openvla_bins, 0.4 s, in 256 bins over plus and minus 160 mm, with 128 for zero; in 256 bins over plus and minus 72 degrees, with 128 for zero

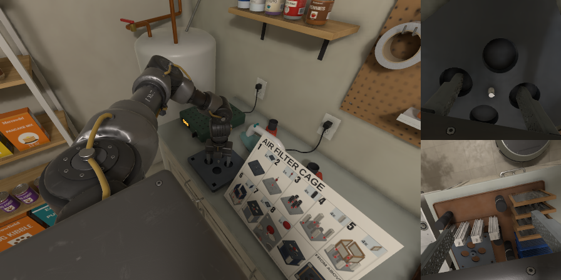R 464 410 73, 0 73 68, -59 -55 59, 110. L 37 102 888, 1 73 69, 98 12 -13, 76. Base. Head 54 43. Camera 1586, 0 -73 -68

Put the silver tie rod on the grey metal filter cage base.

128 128 128 128 128 128 255 128 128 128 128 128 128 93 128 128 128 128 128
